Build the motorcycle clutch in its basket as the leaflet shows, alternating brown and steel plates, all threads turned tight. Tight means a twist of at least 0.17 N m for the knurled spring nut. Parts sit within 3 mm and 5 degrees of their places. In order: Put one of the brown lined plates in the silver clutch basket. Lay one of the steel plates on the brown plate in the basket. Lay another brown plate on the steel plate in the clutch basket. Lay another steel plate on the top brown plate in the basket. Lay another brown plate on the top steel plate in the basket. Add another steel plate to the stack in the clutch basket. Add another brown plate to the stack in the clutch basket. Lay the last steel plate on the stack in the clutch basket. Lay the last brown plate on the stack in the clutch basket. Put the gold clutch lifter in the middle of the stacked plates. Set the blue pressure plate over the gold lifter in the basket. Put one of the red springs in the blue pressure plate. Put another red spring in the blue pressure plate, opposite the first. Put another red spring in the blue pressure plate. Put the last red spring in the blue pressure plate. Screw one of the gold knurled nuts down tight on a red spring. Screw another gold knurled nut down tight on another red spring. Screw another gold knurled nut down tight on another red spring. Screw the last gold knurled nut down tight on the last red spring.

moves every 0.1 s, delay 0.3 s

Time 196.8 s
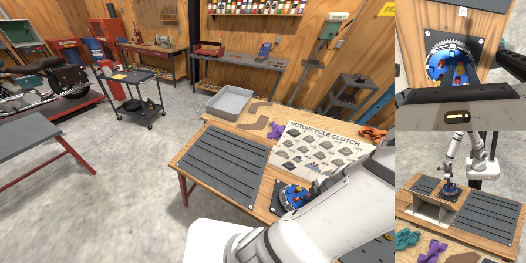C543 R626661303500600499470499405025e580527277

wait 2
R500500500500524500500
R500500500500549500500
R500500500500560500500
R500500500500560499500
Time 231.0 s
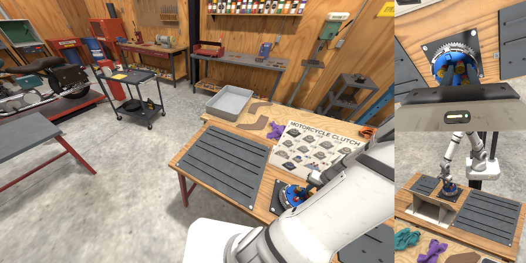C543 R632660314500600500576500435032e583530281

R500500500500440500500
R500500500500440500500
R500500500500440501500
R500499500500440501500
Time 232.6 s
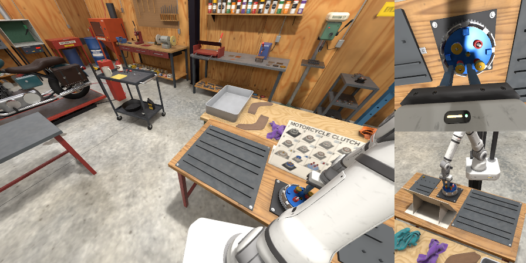C543 R632660314500600500405500530032e583530281

R500500500500440500500
R500500500499440500500
R500500500499440500500
R500500500500444501468
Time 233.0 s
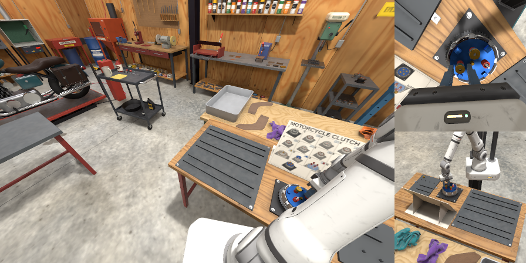C543 R632660314500600500410500456032e583530281

R500500500500464501500
R500499500500486500500
hold
hold
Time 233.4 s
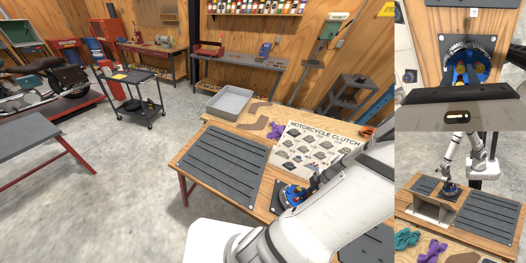C543 R632660314500600500471500404025e583530282

hold
R500499500500524500500
R500499500500548499500
R500500500500559499500
R500500500500560499500
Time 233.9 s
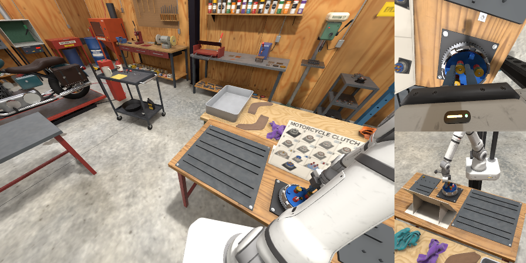C543 R632660314500600499473499404023e583530282

R500500500500561500500
R500500500500560499500
R500500500500560499500
R500500500500560499500
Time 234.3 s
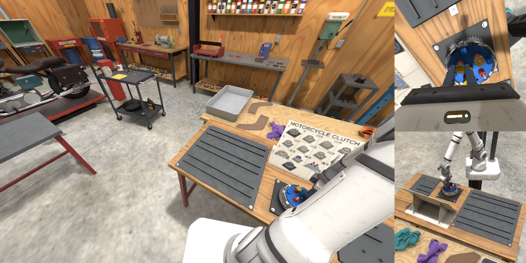C543 R632660314500600499410499457023e583530282

R500500500500560499500
R500500500500560499500
R500500500500561499500
R500500500500561499500
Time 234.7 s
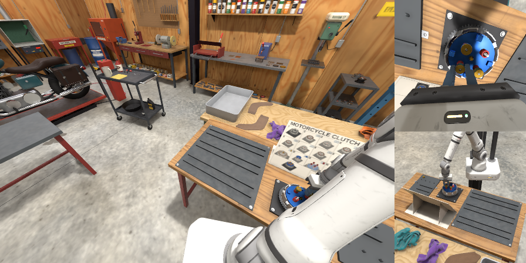C543 R632661314499600500409500541023e584530282

R500500500500560499500
R500500500500560500500
R500500500500560500500
R500500500500560499500
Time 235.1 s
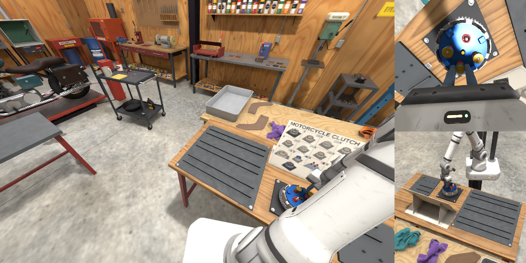C543 R632661314500600500473500596023e584530282

R500500500500560499500
R500500500500560499500
R500500500500561500500
R500500501500561499500
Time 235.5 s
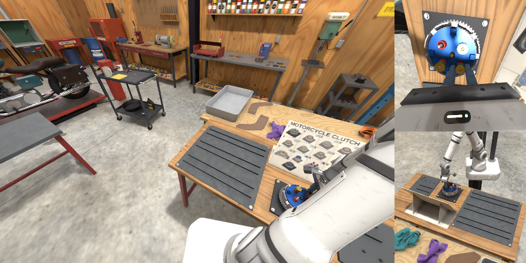C543 R632661313500600500556500583023e583530282

R500500501500560499500
R500500501500560499500
R500500501500560499500
R500500501500556499510
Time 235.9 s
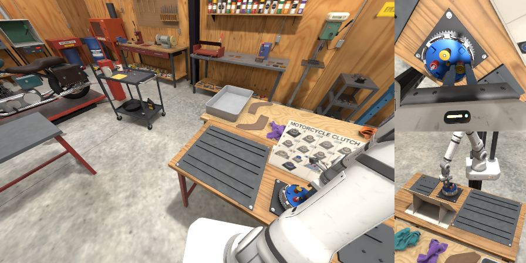C543 R632661314500600500600500510023e584530282

R500500500500536499509
R500500500500514499500
hold
R500499500500496500500
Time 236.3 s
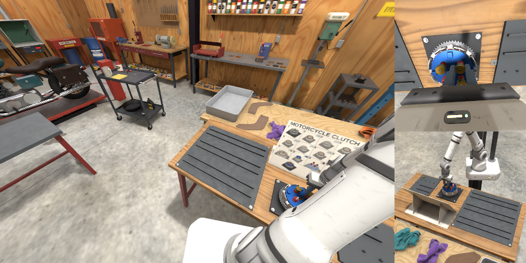C543 R632661314500600500575500434029e584530282

R500500500500476500500
R500500500500454500500
R500500500500442500500
R500499500500440501500
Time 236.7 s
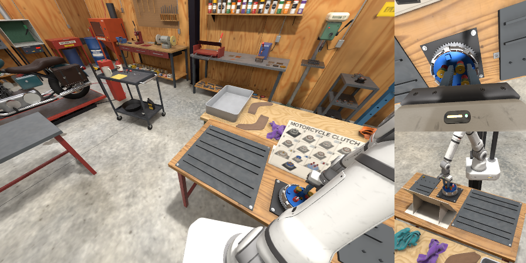C543 R632661313500600500576500435032e583530282

R500500500500440501500
R501500500500440501500
R500500500500440500500
R500500500500440500500
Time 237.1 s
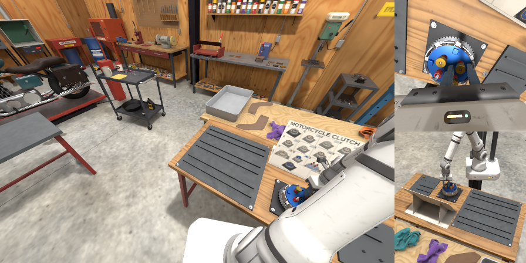C543 R632661314500600500598500521032e583530282

R500500500500439501500
R500500500500439501500
R500500500500440501500
R499499500500440500500
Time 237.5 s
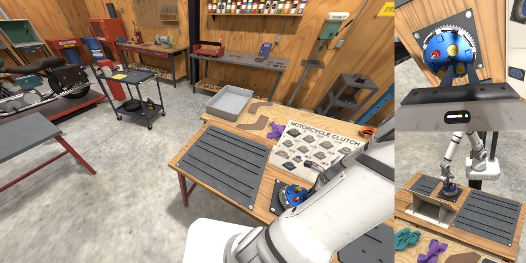C543 R632661314500600500556500583032e584530282

R500499500500440500500
R500500500500440500500
R500500500500440501500
R500500500500440501500
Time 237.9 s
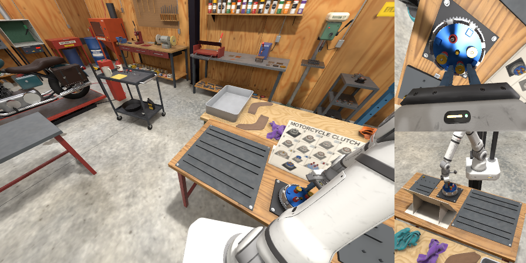C543 R632661314500600500472500596032e583530282

R500500500500440500500
R500500499500440500500
R500500500500440500500
R500500500500440500500
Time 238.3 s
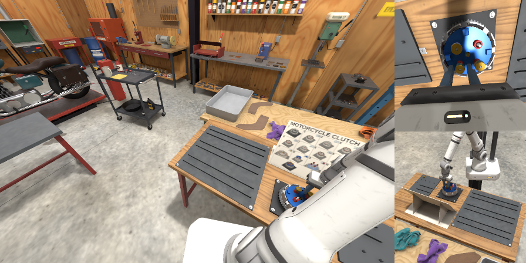C543 R632661314500600500405500530032e584530282

R500500500500440500500
R500499500500440500500
R500499500500440500500
R500500500500443500468
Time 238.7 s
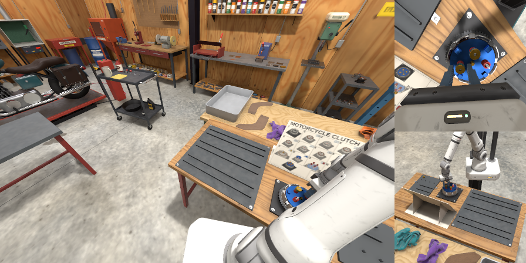C543 R632661314500600500410500456032e583530282

R500500500500464500500
R500500500500486500500
hold
hold
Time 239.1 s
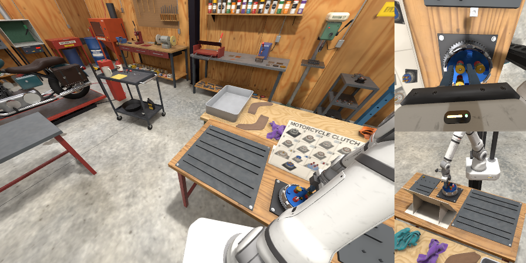C543 R632661314500600500471500404025e583530282

hold
R501500500500524500500
R501500500500549500500
R500500500500560500500
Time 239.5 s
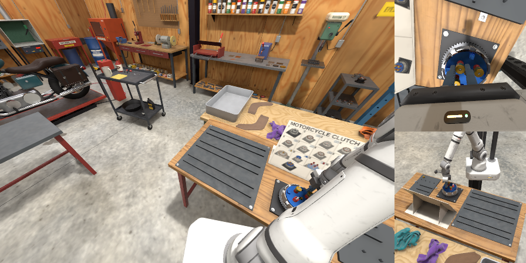C543 R632661314500600500476500403023e583530282

R500500500500560500500
R500500500500560500500
R500500500500560500500
R500500500500560499500
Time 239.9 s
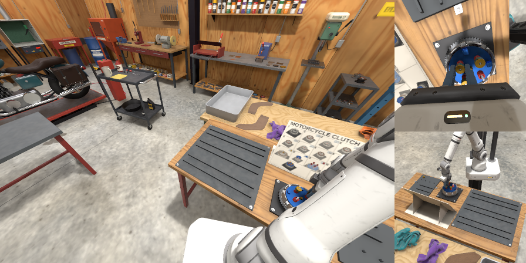C543 R632661314500600500415500447023e583530282

R500500500500560499500
R500500500500561500500
R500500500500561500500
R500500500500560500500
